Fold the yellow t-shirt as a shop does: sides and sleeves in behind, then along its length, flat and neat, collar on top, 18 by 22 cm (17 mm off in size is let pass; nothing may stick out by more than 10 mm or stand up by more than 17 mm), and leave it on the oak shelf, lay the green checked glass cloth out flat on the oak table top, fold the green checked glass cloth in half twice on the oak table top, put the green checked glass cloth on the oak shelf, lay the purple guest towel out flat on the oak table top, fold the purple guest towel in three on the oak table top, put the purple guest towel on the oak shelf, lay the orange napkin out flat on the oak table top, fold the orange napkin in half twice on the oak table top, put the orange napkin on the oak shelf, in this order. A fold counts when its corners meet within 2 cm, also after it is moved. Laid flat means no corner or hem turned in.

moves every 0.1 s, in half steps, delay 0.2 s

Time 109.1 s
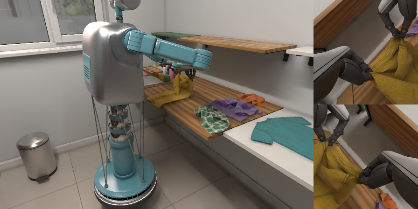C524 R556598585529591531562458566000t515538624i521550625m505548625e548549485 L537600616541591510412542480000t515464624i521450626m505450625e447552660

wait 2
R503502502 L502500501
R507506504499500502500 L505502503499500502500
R514512508495500504500 L510504506500500504500
R523518513493500508500 L516506509499500506500
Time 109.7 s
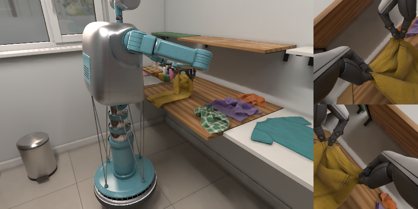C524 R556599585529591531562458566000t515538624i521550625m505548625e548549485 L537600616541591510411542480000t515464624i521450626m505450625e447552660

R530522520492500509500 L521508512497500510500
R534526522491500508500 L524508514497500510500
R534526522491500508500 L524508514498500511500
R534528522491500508500 L524510514498500511500
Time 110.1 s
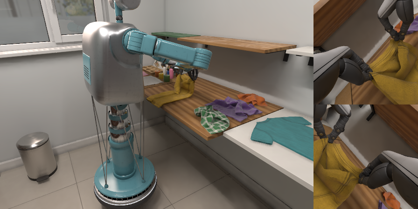C524 R561603588524594526564465568000t515538624i521550625m505548625e548548488 L541601618535593508409536479000t515464624i521450626m505450625e449551659

R535528520491500508500e501490535 L524510514497500510500
R535530520490500510500e501488538 L526514515497500510500
R533532519490500510500 L526522515497500512500
R529536517490500510500 L528528516497500512500
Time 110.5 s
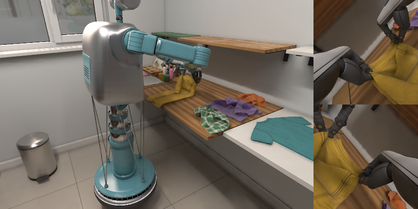C524 R568609592518597519566474571000t515538624i521550625m505548625e549547495 L546604621528596506407529479000t515464624i521450626m505450625e452549658

R527536518490500510500 L529530517497500512500e526494483
R527536518490500510500 L528534516497500512500e530494480
R526534515490500510500 L526536515496500511500
R523532513491500508500 L526538515497500512500
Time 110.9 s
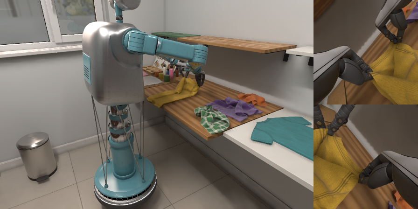C524 R574617596510599511567486572000t515538624i521550625m505548625e548547503 L551610624519598505404520478000t515464624i521450626m505450625e458548655

R519528511492500507500 L524540514498500511500
R514526508494502506500 L521540512498500511500
R512524507495502504500 L519542511496500511500
R510524506496500502500 L519542511497500512500
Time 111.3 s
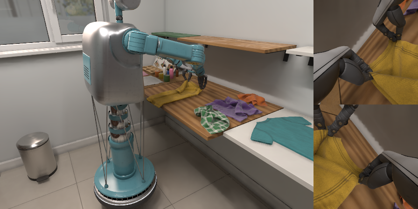C524 R579624598503600504568495573000t515538624i521550625m505548625e545548512 L556618627510599502403511478000t515464624i521450625m505450625e464549650

R508520507496500502500 L516540509498500511500
R506516506496500502500 L514534508498500508500
R505512503 L510522506
R503508502 L505512503501500503500
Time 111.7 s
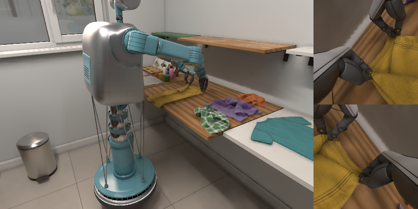C524 R581628599501600501569499573000t515538624i521550625m505548625e543550517 L560627629502600500402502478000t515464624i521450625m505451625e469551643

R502502501500500500500
L502502501
hold
R500500500 L500500500
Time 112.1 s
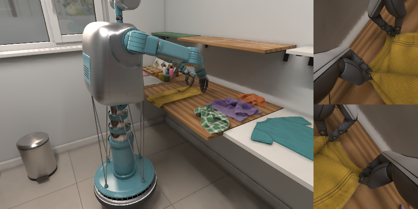C524 R581630600500600500568500573000t515538624i521550625m505548625e542552519 L561630630500600500402500478000t515464624i521450625m505451625e471553640

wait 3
Rt505537481 Lt505463481i496527485
Rt503527487i498483491m500495495 Lt504473488i498518491m499506495
Rt501506497i499502499m499509500 Lt502493497i499498499m499493499
Rt500490500i500515501m499516501 Lt501508500i500484500m499483501
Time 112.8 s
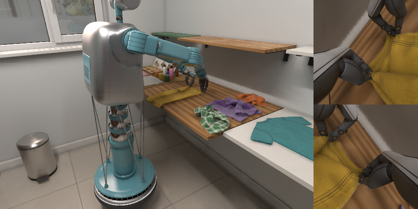C524 R581630600500600500568500573000t515538624i521550625m505548625e542552519 L561630630500600500402500478000t515464624i521450625m505451625e471553639

Rt500486500i500516499m500515500 Lt501512500i500483499m500484500
Rt500485501i500516499m500513500 Lt500514501i500483499m500487500
Rt500493501i500507500m500506500 Lt500506501i500493500m500495500
Ri500501500 Li500499500m500499500
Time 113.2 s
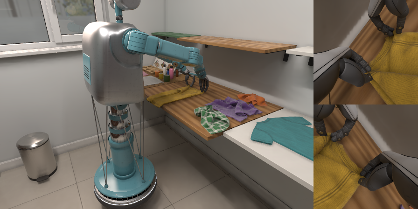C524 R581630600500600500568500573014t515533624i521561626m504562625e542552519 L561630630500600500402500478015t515468624i521438625m504437625e471553639

Lt500499500i500502501
Rt500501500 Lm500501500
hold
hold
R500498500 L500498500
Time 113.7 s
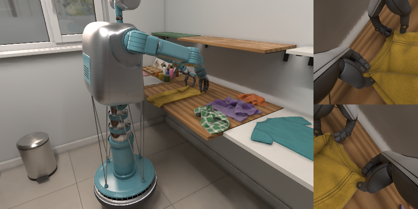C524 R581630600500600500568500573026t515526625i521567625m504568625e542552519 L561630630500600500402500478026t515474624i521432626m504432625e471553640

R502494501 L502494501
R503486502 L503486502
R505480503 L505480503e504482505
R504474500 L504474505
R504472498500498500500e509476492 L501470505
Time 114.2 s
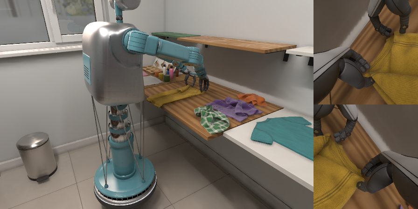C524 R582628600500600500568499573026t515526624i521567625m504568625e542551519 L561628630500600500402500478026t515474624i521433626m504432625e472552640

R496470491501494498500 L492470509499500497500
R488472481503490499500 L480470514
R483476469504488498500 L471470518500500496500
R478478462504486498500 L465470521501500494500
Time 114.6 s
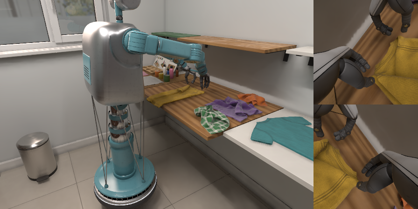C524 R582622599501600501567499574026t515526624i521567625m504568625e544546517 L561622631501600500402501478026t515474624i521433626m504432625e471548643

R475478460504484498500 L459472523501500494500
R475478460506482497500 L460470521501500494500
R475480463506484497500 L466474520500500496500
R479482467504488498500 L471478518502500497500
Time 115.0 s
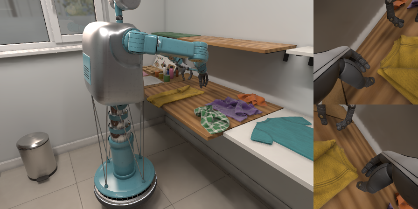C524 R578617592503600504559495581026t515526624i521567625m504568625e548543504 L554616636505600501403505478026t515474624i521433626m504432625e462545652

R486488480501492498500 L480486511
R493494489500494500500 L488494505
L496498502
hold
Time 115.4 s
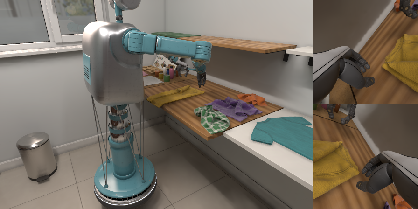C524 R573613586505600508551491585026t515526624i521567625m504568625e550541494 L548611639508600502403509478026t515474624i521433626m504432625e455543658

hold
hold
R498500496 L499500497500502500500t500502500i500498500m500498500
R495500493500502500500 L497502494500506500500
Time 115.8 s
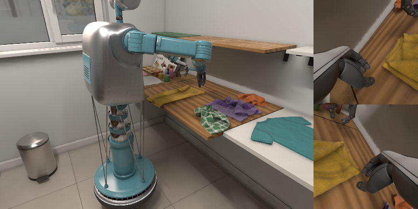C524 R573613585504600508550491586026t515526624i521567625m504568625e550540493 L547611640508600502403508478026t515474624i521433626m504432625e455542658

R492498486500504500500e501496487 L495506488500514500500e499492502
R488498481500504500500e501496482 L492508482499520502500
R482496476500506500500e500500472 L491508476501524503500
R480498470500506500500e498504467 L489512471501528503500
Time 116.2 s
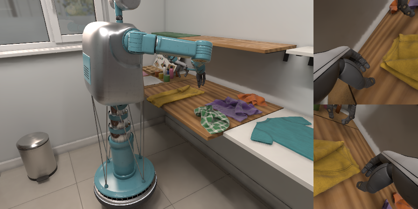C524 R572613583505600507551491585026t515526624i521567625m504568625e550540492 L547611638508600502401508485029t515475624i521431626m504431625e454542659

R478496469500506500500e498502467 L490512469501530503500
R478496469500508500500 L489512471500530504500
R480498470500508500500 L489512471500530504500
R480498470500506500500 L489510471500530504500
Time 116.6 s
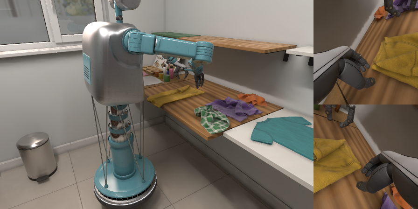C524 R567612577505600507555491583026t515526624i521567625m504568625e550541485 L544614632506600501400506506030t515476624i521431626m504431625e455540659

R479498467499506502500 L487510470501530503500
R479496467499506502500 L487510470501530503500
R478496469500506500500 L487512470500530504500
R478498469500506500500 L489512471500530504500
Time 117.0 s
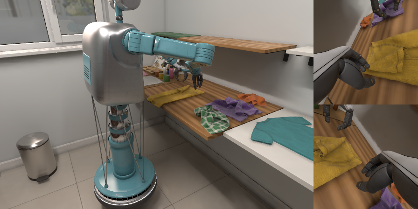C524 R563612570505600507560491580026t515526624i521567625m504568625e549542478 L542616625504600500404503528030t515476624i521431626m504431625e456539658

R480498470500506500500 L489514471501528503500
R483498474500506500500 L489516471501524503500e509508492
R486498480 L491518476501518503500e509508492
R490500485500502500500 L493518480499510502500
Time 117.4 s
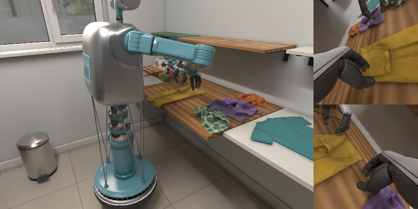C524 R559611563506600507563491577026t515526624i521567625m504568625e547542472 L539619619501600500412501547030t515476624i521431626m504431625e458540657

R491500488 L493520480500504500500
R493500489 L494522483500502500500
R494500490 L495522485
R497502494 L498520492
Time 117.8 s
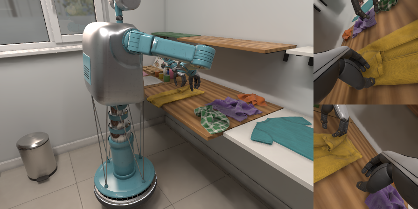C524 R556611560506600507564491576026t515526624i521567625m504568625e546543469 L538623614500600500415500553030t515476624i521431626m504431625e460542655

R499500495 L499520497
R499500495 L498520499
R499500495 L500518500
R499500495 L500514500
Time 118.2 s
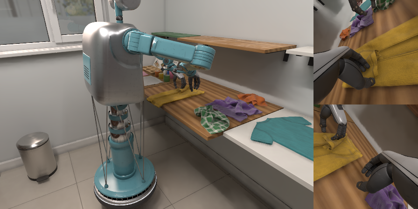C524 R556611559506600507564491576026t515526624i521567625m504568625e546543467 L537628613500600500415500553030t515476624i521431626m504431625e461544654

L500510500
L500506500
hold
R500500500
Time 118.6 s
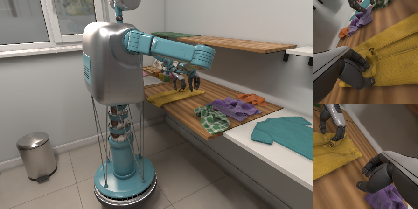C524 R555611558506600507564491576026t515526624i521567625m504568625e546543466 L537630613500600500416500553029t515476624i521431626m504431625e461546653

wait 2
L503502499t500495500i500506500m500505500
L505502499
L506500497i500506500m500505500
L507500495t500496500i500507499m500505500
L507500495t500496500i500506500m500505500
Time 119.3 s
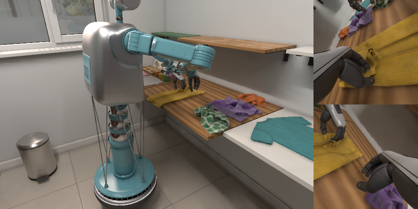C524 R555611558506600507564491576026t515526624i521567625m504568625e546543466 L538631613500600500415500553023t515472624i521435626m504434625e461547652

L506502497i500506500m500505500
L506502497t500496500i500505500m500505500
L505500496t500496500i500506500m500505500
Lt500496500i500506500m500505500
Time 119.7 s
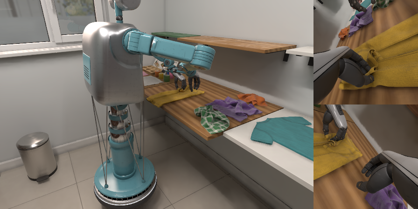C524 R555611558506600507564491576026t515526624i521567625m504568625e546543466 L539630612500600500415500553012t515468624i521442626m504440625e462547651

Lt500495500i500506499m500505500
L500502500t500495500i500507498m500505500
Lt500494500m500505500
Lt500493500m500505500
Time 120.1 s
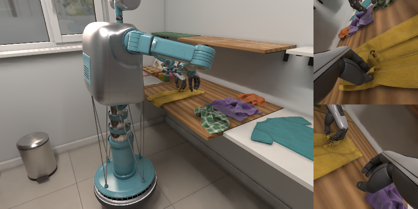C524 R555611558506600507564491576026t515526624i521567625m504568625e546543466 L540630611500600500415500553002t515465625i521448626m504446625e463547651

Lt500495499i500501500m500501500
Lt502481493i499511496m501506497
Lt504467484i497521490m501511493
Lt505459477i496527485m501515491
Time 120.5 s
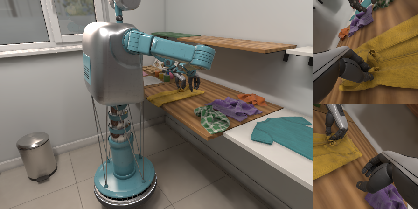C524 R555611558506600507564491576026t515526624i521567625m504568625e546543466 L540630611500600500415500553000t515464626i521449626m504449626e463547651

Lm501514492
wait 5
L500498500
L501496498
L504492498t507462479
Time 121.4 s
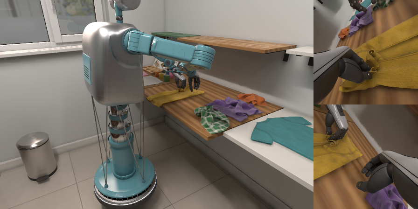C524 R555611558506600507564491576026t515526624i521567625m504568625e546543466 L540631611500600500415500553000t514460624i522450626m503451625e463547651

L504486498
L506482497
L506480497
L506482497e505482499
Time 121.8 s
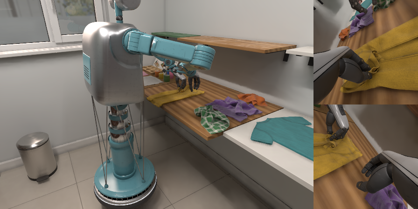C524 R555611558506600507564491576026t515526624i521567625m504568625e546543466 L540629611500600500416500554000t513460624i522450626m503451625e463546651

L504484498
L504488498
Lt507462479
L501498498
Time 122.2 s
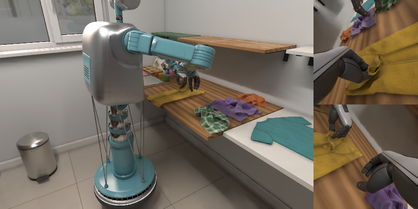C524 R556611558506600507564491576026t515526624i521567625m504568625e546542466 L541625610500600500415500553000t513460624i522450626m503450625e464543651

hold
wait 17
L503498499
L504496498
L507492495502498501500
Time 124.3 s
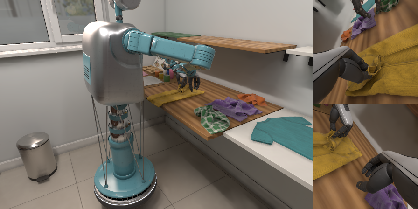C524 R555611558506600507564491576026t515526624i521567625m504568625e546542466 L542624610500600500415500553000t513459624i522450625m503450626e464543651

L512490491502498504500
L516488488502496504500
L517486487502496504500
L517486487504496505500
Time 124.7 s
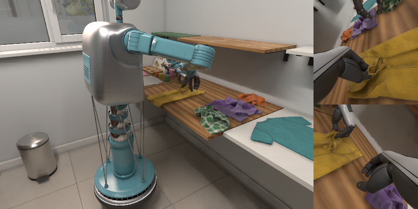C524 R555611558506600507564491576026t515526624i521567625m504568625e546542466 L543623608498600501415498552000t513459624i522450625m503450626e466542650

L518490485502496504500
L520496486502496504500
L521500484502496504500
L521502487502496504500
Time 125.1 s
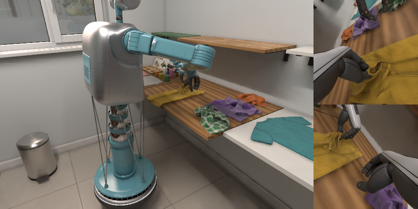C524 R555611558506600507564491576026t515526624i521567625m504568625e546542466 L547620606495600503413495550000t513459624i522450625m503450626e470540646

L522504485502496504500
L522506485501496503500
L520508486501496503500
L519510488502496504500
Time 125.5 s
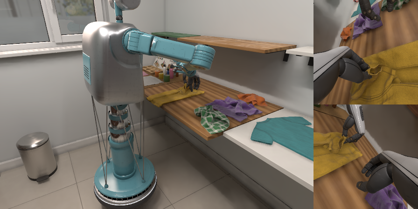C524 R555611558506600507564491576026t515526624i521567625m504568625e546542466 L552621602492600504412491547000t513459624i522450625m503450626e475541641

L519514488
L516518488501496503500
L513520489501496503500
L512518491503496502500
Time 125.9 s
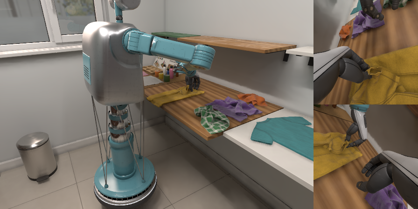C524 R555611558506600507564491576026t515526624i521567625m504568625e546542466 L556623600490599505411489545000t513459624i522450625m503450626e478544634

L511514493
L507510495501498503500
L503506499
hold
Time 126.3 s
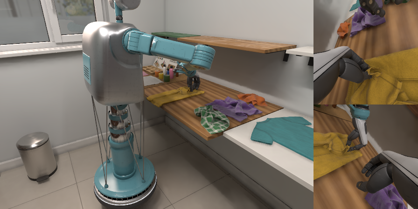C524 R555611558506600507564491576026t515526624i521567625m504568625e546542466 L558627598488599506410487542000t513459624i522450625m503450626e481547629

hold
hold
L503502495
L505504491
L504506489
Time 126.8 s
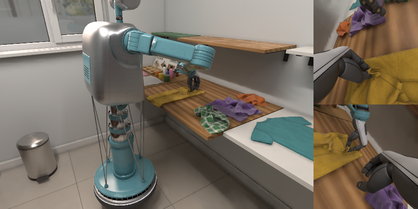C524 R555611558506600507564491576026t515526624i521567625m504568625e546542466 L558627598487599506410486542000t513459624i522450625m503450626e481548628

L503504490
L501502494
hold
hold
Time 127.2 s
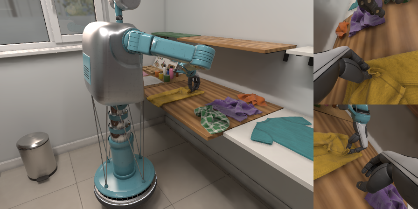C524 R555611558506600507564491576026t515526624i521567625m504568625e546542466 L559628596487599506410486542000t513459624i522450625m503450626e482549625

Lt506466482i497523488m502511493
Lt504484492i498507496m501500497
Lt502506499i500488501m501488500
Lt502514501i500485501m501486500
Lt503516501i500483500m501485500
Li500490499m500492500
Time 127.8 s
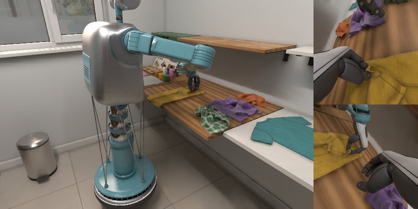C524 R555611558506600507564491576026t515526624i521567625m504568625e546542466 L559628596487599506410486542001t513460623i521445626m504443625e482549625

Lt500504500i500497499m500497500
Lm500501500
hold
Lt500499500
hold
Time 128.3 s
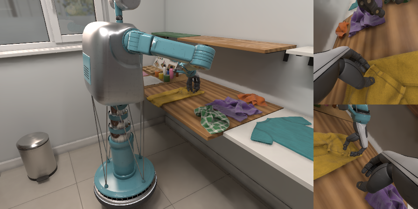C524 R555611558506600507564491576026t515526624i521567625m504568625e546542466 L559628596487599506410486542024t515473624i521433625m504434625e482549625

hold
L501500498499500497500
R499500497 L504498498
R499500495 L507494495499500495500
R501500491 L511490493497500494500
R502500489 L514488492496500491500
R502500489 L514484492495498488500e499488509
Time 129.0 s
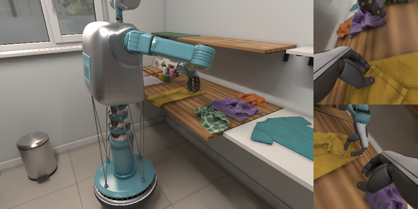C524 R555611557506600507564491576026t515526624i521567625m504568625e545542465 L560628595490599505410488542024t515473624i521433625m504434625e482549626

R499498490 L507476495494496487500e497478521
R499496490 L499470497494494487500
R498496492 L492466502495490485500
R497496494 L482464503495488485500e480468546
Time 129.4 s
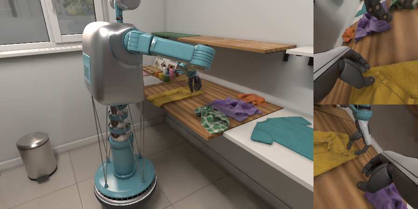C524 R555611555506600507564491576026t515526624i521567625m504568625e545542463 L563624593497600502409497541024t515473624i521433625m504434625e481546628

R498494496501500498500 L470468513495486488500e468484556
R497494498504500498500 L458472522496482491500
R495494501505500496500 L448478530496478491500
R494494503505500496500 L441482535498476492500
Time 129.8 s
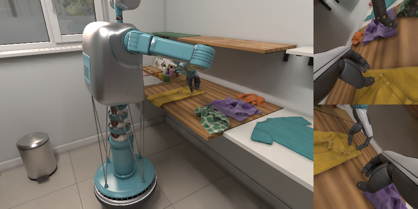C524 R555610554506600507564490576026t515526624i521567625m504568625e544541462 L559617594508600498406508533024t515473624i521433625m504434625e477540638

R495494504506500494500e499498497 L439484539499476490500
R494494503507500495500 L438484540501476491500
R494494503507500495500 L436484539500474493500
R495494501506500494500 L434484538500474493500
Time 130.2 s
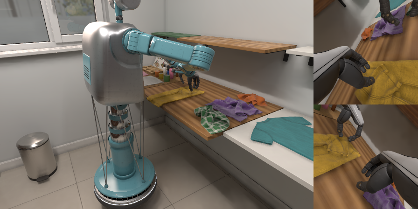C524 R554608554510599511564485576026t515526624i521567625m504568625e543542461 L548612602515599498403515517024t515473624i521433625m504434625e464544651

R496494502506500494500 L437484538498476492500e438510536
R495494504506500494500 L439484539500476493500e441506531
R494496503505500496500 L443486534500478493500e445506524
R495496501505500496500 L452488528500482493500
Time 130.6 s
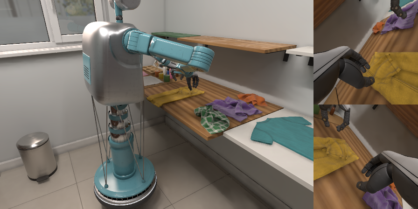C524 R553607555514598516563479575026t515526624i521567625m504568625e543543459 L534608610521598501402521498024t515473624i521433625m504434625e450547660

R497498501504500498500 L466494520499488497500
L481498512500492500500
L493500505
hold
